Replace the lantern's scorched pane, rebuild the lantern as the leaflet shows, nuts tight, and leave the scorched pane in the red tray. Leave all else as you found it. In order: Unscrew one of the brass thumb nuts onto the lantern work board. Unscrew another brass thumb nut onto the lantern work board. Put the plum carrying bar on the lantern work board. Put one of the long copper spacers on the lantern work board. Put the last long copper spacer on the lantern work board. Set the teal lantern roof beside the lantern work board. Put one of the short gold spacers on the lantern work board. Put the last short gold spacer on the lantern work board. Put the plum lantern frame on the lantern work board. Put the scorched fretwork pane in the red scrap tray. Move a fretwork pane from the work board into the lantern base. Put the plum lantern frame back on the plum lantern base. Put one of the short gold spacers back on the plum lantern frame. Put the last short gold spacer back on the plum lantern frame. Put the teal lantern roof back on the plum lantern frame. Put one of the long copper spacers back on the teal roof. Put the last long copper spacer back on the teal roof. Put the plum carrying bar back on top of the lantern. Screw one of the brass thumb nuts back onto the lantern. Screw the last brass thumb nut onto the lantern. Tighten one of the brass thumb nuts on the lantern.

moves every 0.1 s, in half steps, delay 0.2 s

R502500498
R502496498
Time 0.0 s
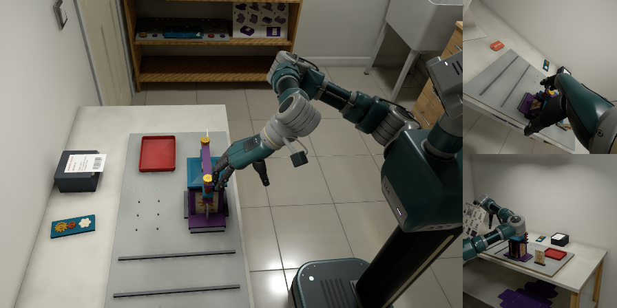C546 R518661383500600501401500489096t515488623i521606624m504606625r487607622l472604602e551636466

R502488498e500490502
R504476499e500478502
R504464499e500466502
R504456497e500460500
R502446498e500454498
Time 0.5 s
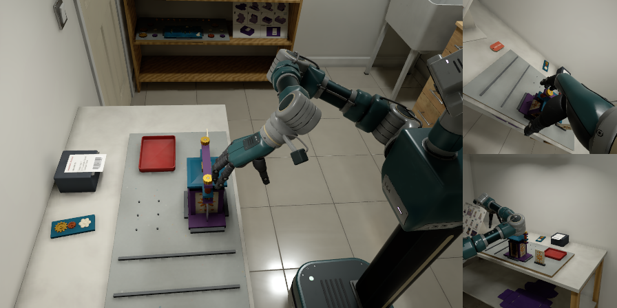C546 R518658383500600500401500489096t515488623i521606624m504606625r487607622l472604602e551632466

R502446498e500452500
R502448498e500452502
R504450497e500454500
R504454497e500456502
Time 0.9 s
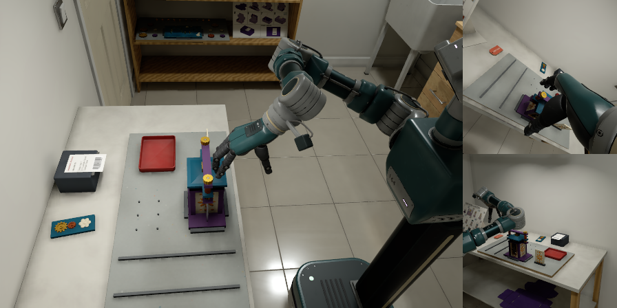C546 R517648383500600500401500489096t515488623i521606624m504606625r487607622l472604602e551622465

R504456497e500458502
R502458500e500460502
R502458500e500462502
R502460498e500462502
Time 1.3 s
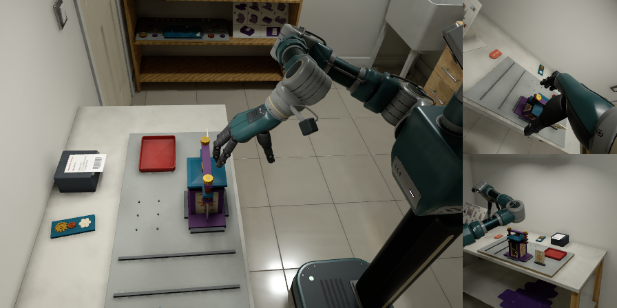C546 R518639383500600500401500489096t515488623i521606624m504606625r487607622l472604602e552613465

R504460497e500462500
R504460497e500462500
R504458497e500462500
R502460498e500464500
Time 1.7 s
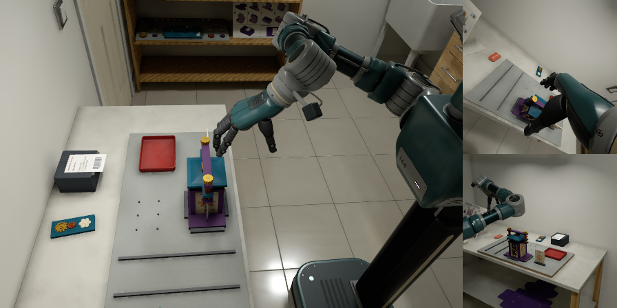C546 R518630383500600500401500489096t515488623i521606624m504606625r487607622l472604602e552605465

R502464498e498466502
R504462497e498462502
R504454497e500456502
R504456497e500458502
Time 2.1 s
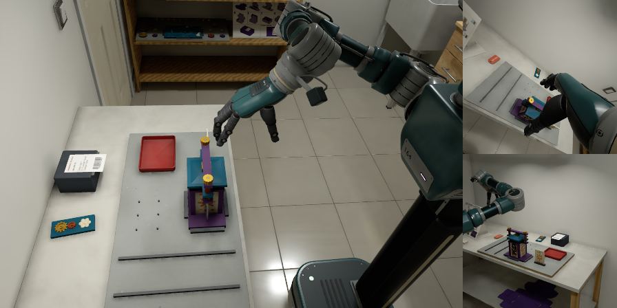C546 R517623383500600500401500489096t515488623i521606624m504606625r487607622l472604602e551597465

R504458497e500460502
R504464497e498464502
R502472500e499468504
R502484500
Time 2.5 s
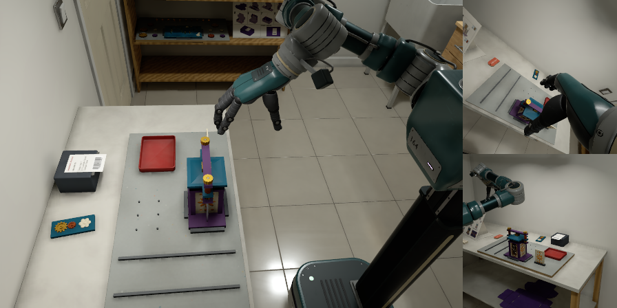C546 R518615383500600500401500489096t515488623i521606624m504606625r487607622l472604602e552590465

hold
hold
hold
hold
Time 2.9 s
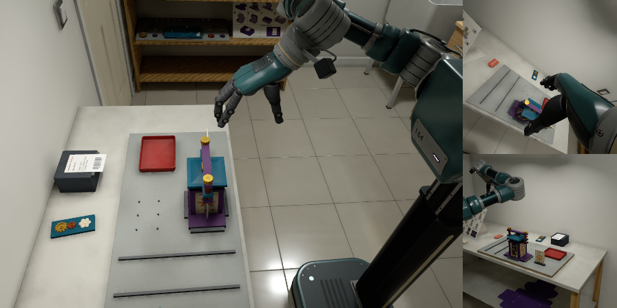C546 R517612384500600500401500489096t515488623i521606624m504606625r487607622l472604602e551586466

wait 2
Ri501500500r500492501l500499501
Ri502500500m501500500r500462496l502480507
Rm502500500r502437471l505448498
Rm502500500r502447450l507438471
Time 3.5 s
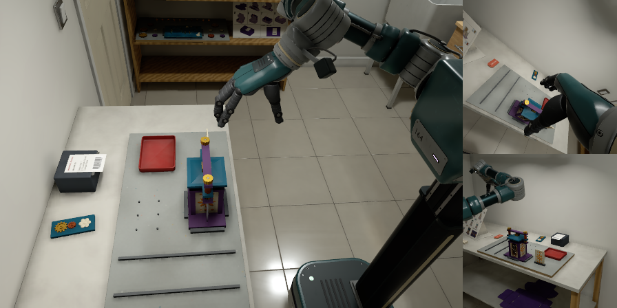C546 R517611383500600500401500489096t515488623i522605624m504606625r487593623l472599605e551586466

Ri501500500r502474452l505459452
Rr501496473l502487464
Rl500500483
hold
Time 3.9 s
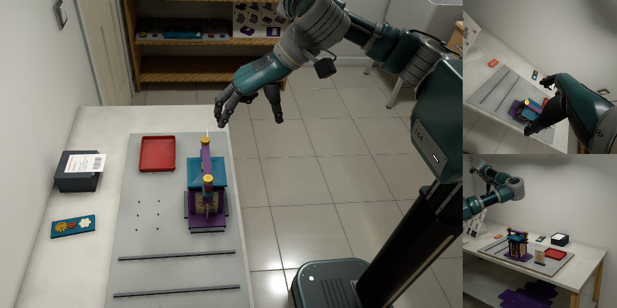C546 R518611383500600500401500489096t515488623i524605624m506606625r490540569l478538565e551586466

Rr500500499l500501497 B503497502
Rl501501499 B512490506
Rl501501499 B524479513
B535470518
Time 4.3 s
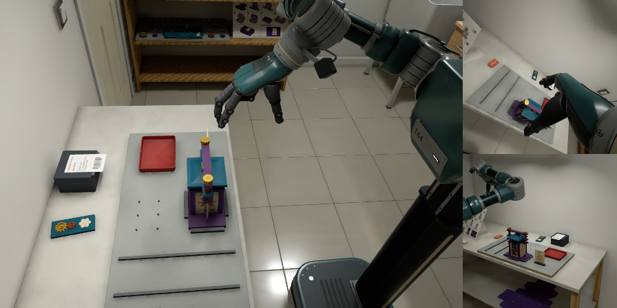C546 R517611383499600501401500488096t515488623i524605624m506606625r490540566l478539560e549586466

B540465521
B540466520
B533472517
B521482511
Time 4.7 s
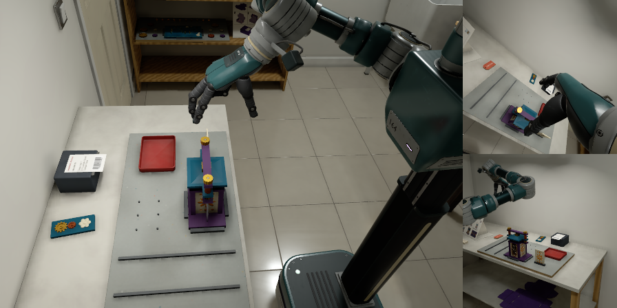C546 R499612388500600500401500483096t515488623i524605624m506606625r490540566l479539560e529586472

hold
hold
hold
hold
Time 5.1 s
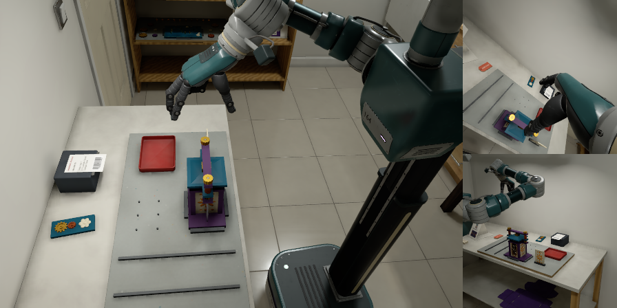C546 R495611389500600501402500481096t515488623i524605624m506606625r490540566l479539560e522585473

hold
hold
hold
hold
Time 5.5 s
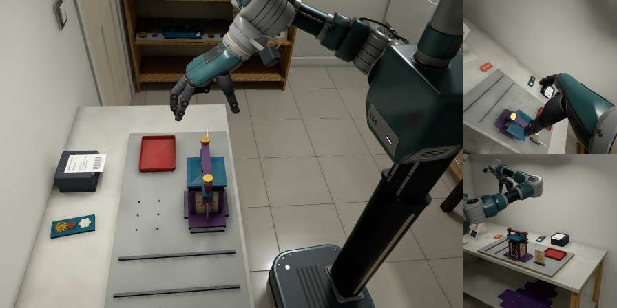C546 R495611389500600500402500481096t515488623i524605624m506606625r490540566l479539560e522586473

R506498497
R504500498500500500500
R504502496498502498500
R509504491493502495500
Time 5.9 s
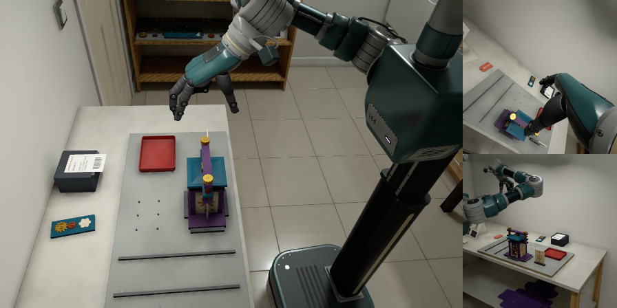C546 R495611389500600500402500481096t515488623i524605624m506606625r490540566l479539560e522586473

R515506485487504489500e500504504
R522510480483506486500e503500510
R526510475478508480500e503502510
R533510471473510474500e503504514
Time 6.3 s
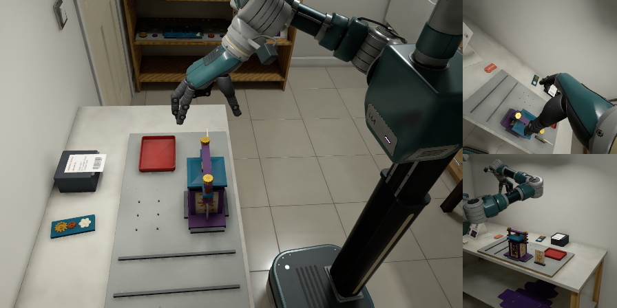C546 R497613387505600494402504483096t515488623i524605624m506606625r490540566l479539560e522586474

R537510466469512469500e501510512
R543508462465516465500e501510512
R548504459462520457500e504508516
R552498459459524452500e506506520
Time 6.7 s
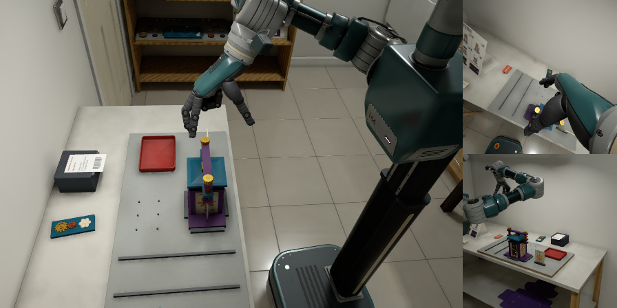C546 R505615379525592471403522489096t515488623i524605624m506606625r490540566l479539560e523587476

R554488457458528444500e504512518
R556480456458534436500e504512518
R552470457457538428500e506510522
R548462459458542420500e506512522
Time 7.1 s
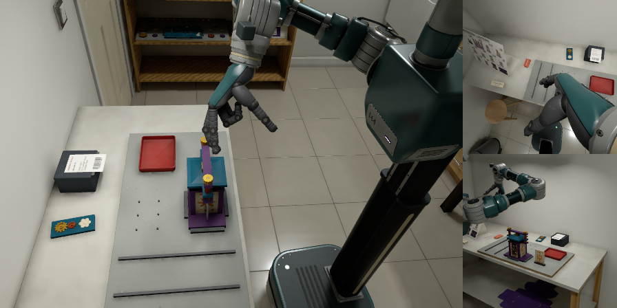C546 R516612370547566441417555496096t515488623i524605624m506606625r490540566l479539560e524588479

R541452462459546409500e506514522
R533442467462548401500e506516522
R519436472464550395500e508514523
R504432480467550387500e508516523
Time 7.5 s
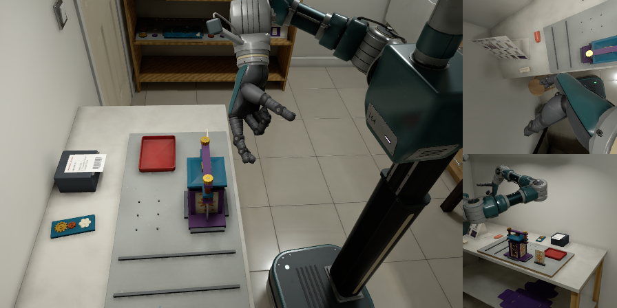C546 R525601361548514413463593494096t515488623i524605624m506606625r490540566l479539560e525590483

R487432487470552378500e508518523
R469436495473550370500e511514527
R456444500475550364500
R441454510474548360500
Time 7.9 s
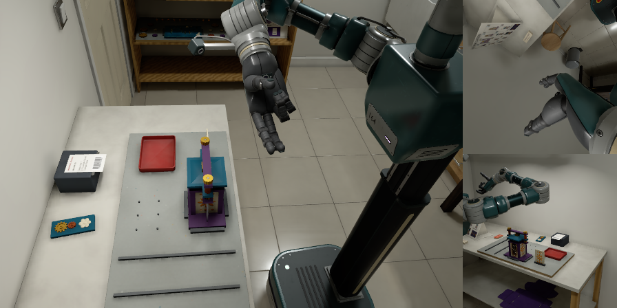C546 R521586358505471404538589475096t515488623i524605624m506606625r490540566l479539560e527592488

R431468517476544356500
R424484523474542352500
R422500526474542352500
R422520528472542352500
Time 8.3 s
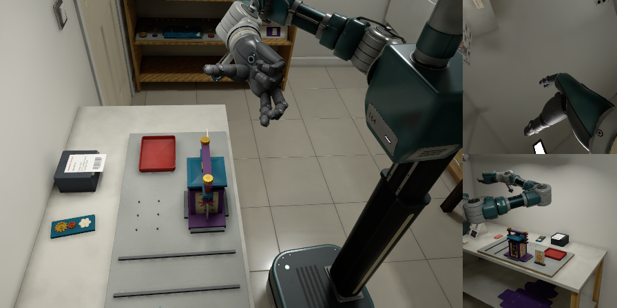C546 R505579361448482417582515445096t515488623i524605624m506606625r490540566l479539560e529595492

R428534525470542356500
R436550522470542360500
R448562519471544368500e500502500
R459572514474548374500e497492494
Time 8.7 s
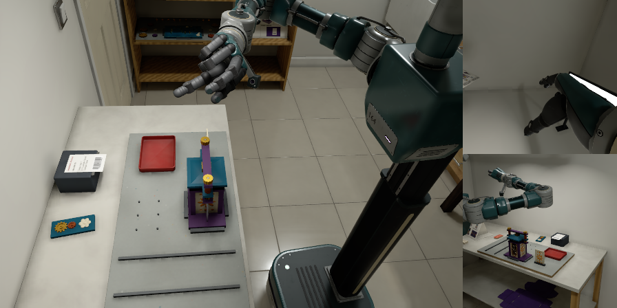C546 R489587367433534433535436432096t515488623i524605624m506606625r490540566l479539560e530596495

R473578511477552384500e492488485
R483584510480554395500e490484479
R491586513485558409500e488484475
R496588520490562419500e487482473
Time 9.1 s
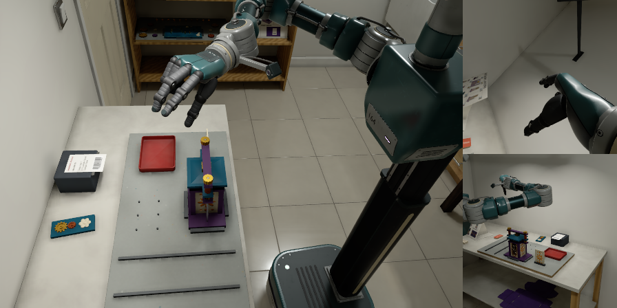C546 R482604371458571444453430447096t515488623i524605624m506606625r490540566l479539560e529594492

R499590532497564426500e489478473
R500590546500566434500e494476476
R502588560504570441500e496474480
R505586574509572449500e496478480
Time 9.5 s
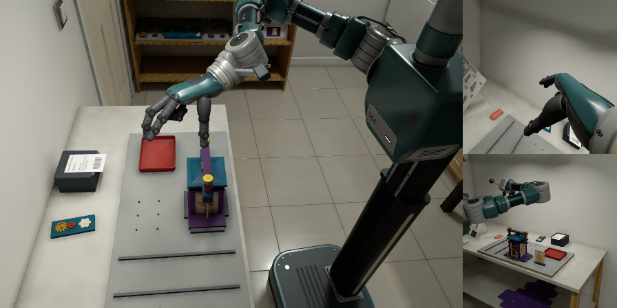C546 R482623378479586454408467481096t515488623i524605624m506606625r490540566l479539560e527590487

R508580586514572456500e498476484
R513574593516572462500e499480488
R516564599519570466500e501480490
R520552599521566472500e501484492
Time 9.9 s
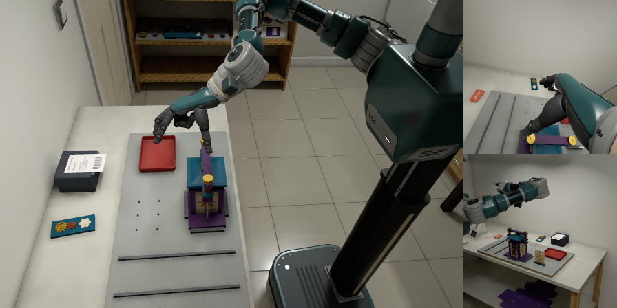C546 R483640395488594468404498529096t515488623i524605624m506606625r490540566l479539560e526586484

R523542596522562478500e503484494
R525532588522556482500e504482496
R524522580521550484500e504484496
R525514568521542488500e502490496
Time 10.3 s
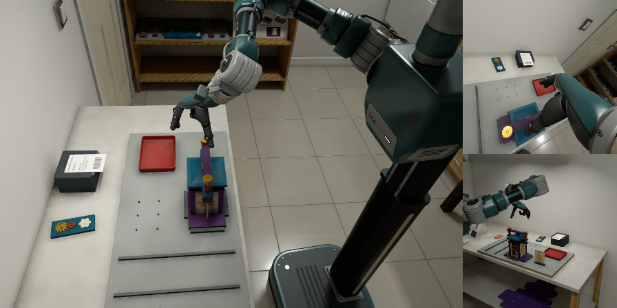C546 R487650416494599485427506568096t515488623i524605624m506606625r490540566l479539560e527582484

R521510556517534490500e502494498
R518506542515526492500e500494498
R513502531510518495500e500498496
R510502517508512497500e500498498
